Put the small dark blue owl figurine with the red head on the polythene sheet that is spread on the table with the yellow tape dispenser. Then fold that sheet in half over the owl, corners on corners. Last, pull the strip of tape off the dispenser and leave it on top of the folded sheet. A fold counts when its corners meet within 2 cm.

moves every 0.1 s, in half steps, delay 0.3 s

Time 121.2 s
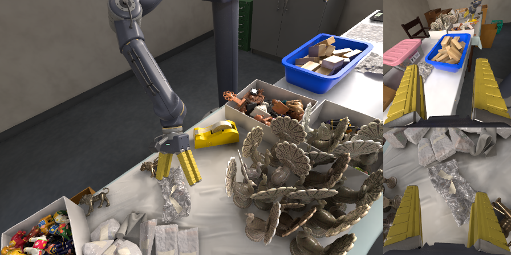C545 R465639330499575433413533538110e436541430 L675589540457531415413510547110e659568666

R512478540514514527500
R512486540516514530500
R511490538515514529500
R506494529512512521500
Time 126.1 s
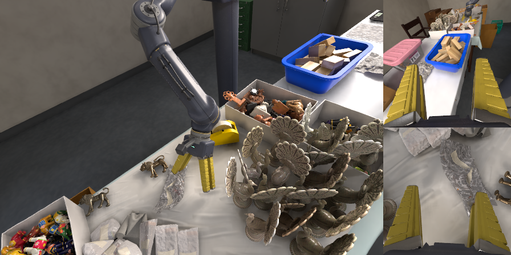C545 R475646333471579446422513561110e454547422 L675589540457531415413510547110e659568666

R500498500
R497494499
R497488499
R497484499
R500482500
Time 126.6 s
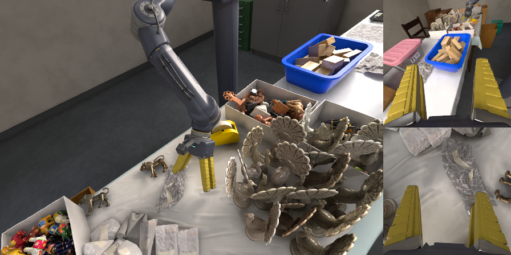C545 R476646333471579446422513561110e454547422 L675589540457531415412510547110e659568666

R502476503
R504468507500498500500
R498458513502494503500
R492450518502488508500
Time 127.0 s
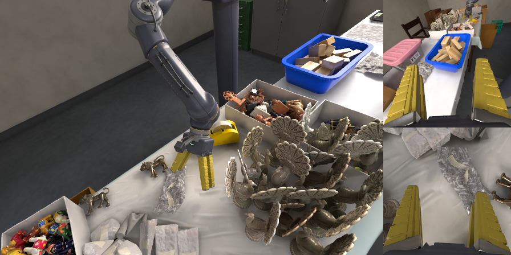C545 R475643333471579446422514561110e452545422 L675589540457531415413510547110e659568666

R485452525504486514500
R480458528504484519500
R484470524505486516500
R487482517503492510500
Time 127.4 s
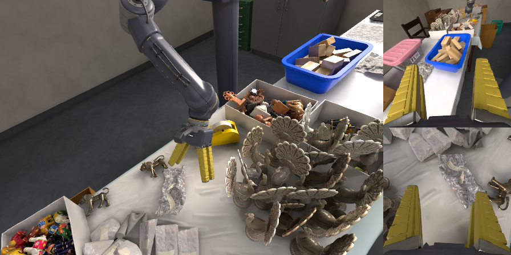C545 R475634335472579445419511557109e446540424 L675589540457531415412510547110e659568666

R494492506500498504500
hold
hold
hold
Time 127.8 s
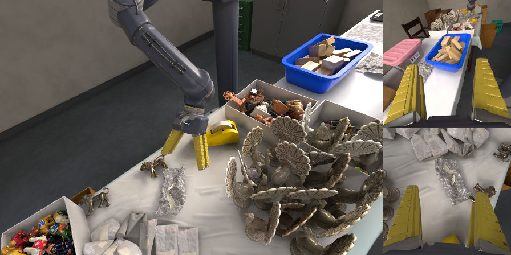C545 R472627340469577444413501549109e440535426 L675589540457531415412510547110e659568666

R498508492500500496500
R493520481499500491500
R487536466497502483500
R485548458497502479500
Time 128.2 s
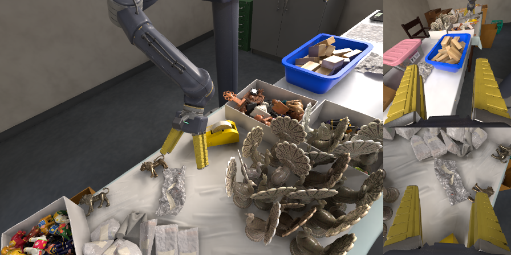C545 R471627341468577444413500550109e440535426 L675589540457531415412510547110e659568666

R488550468497500483500
R496544486498500492500e519520493
R500538496
R502534499
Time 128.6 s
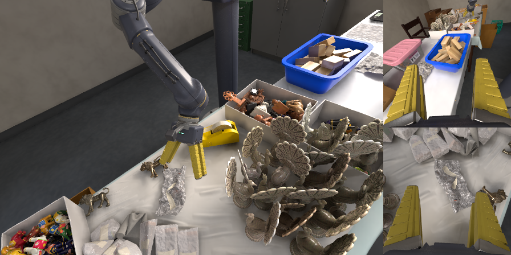C545 R469634334476579443414510551109e442539426 L675589540457531415412510547110e659568666

R498528501
R500520500
R500514500
R503508501
